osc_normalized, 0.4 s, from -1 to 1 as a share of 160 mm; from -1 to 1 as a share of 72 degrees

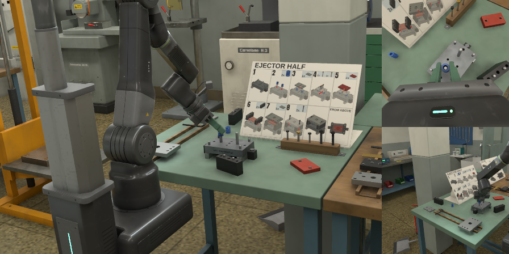R 460 -64 95, 46 -46 -75, -70 -71 0, 19. Base. Camera -935 -911 652, 78 54 -31, 55 -83 -8

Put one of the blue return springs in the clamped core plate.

[0.003, 0.005, -0.058, 0.000, 0.000, 0.000, 0.99, 0.000, 0.000, 0.000]
